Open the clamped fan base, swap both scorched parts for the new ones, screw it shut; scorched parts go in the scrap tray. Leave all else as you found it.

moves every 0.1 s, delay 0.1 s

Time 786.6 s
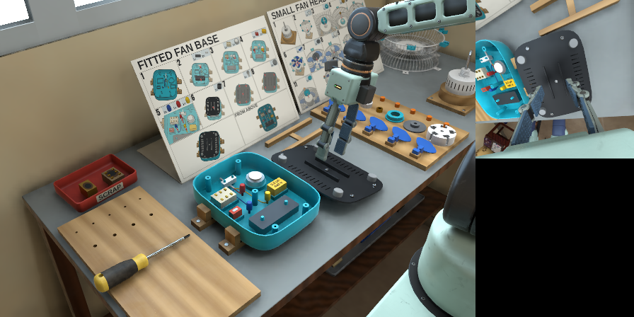C536 R551652465482597485573524564056e617551413

hold
hold
hold
R498509499500499500500
R496517497
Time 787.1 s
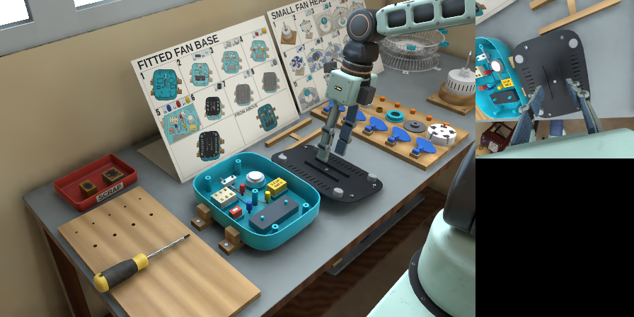C536 R551654465483597484572523565056e616552414

R496519497
R497515497
R498510498
R499505499
R500502500
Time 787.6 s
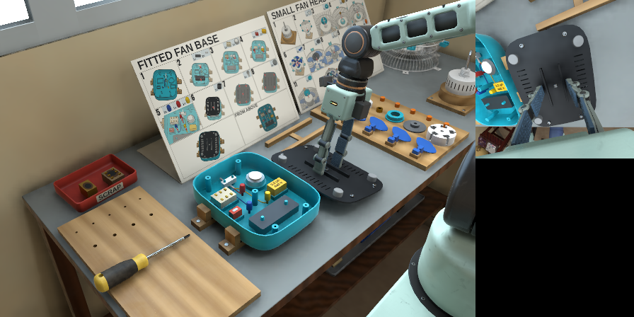C536 R549661464483597484572523565056e615555416

hold
hold
R500499500500500500480
hold
R500500500
hold
